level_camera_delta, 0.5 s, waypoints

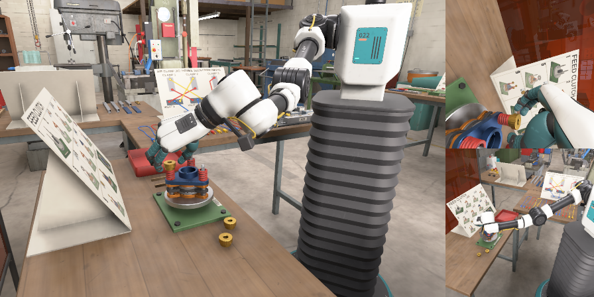R -117 245 616, -32 79 53, -85 0 -52, 38, tips 15 20 124, 24 73 126, 6 73 126, -10 40 66, -22 39 59. Base. Camera 373, 0 33 95, 100 -1 0

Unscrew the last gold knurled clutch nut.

R500501500500500500501t500500500i500500500m500500500r500500500l501500500 B500500500
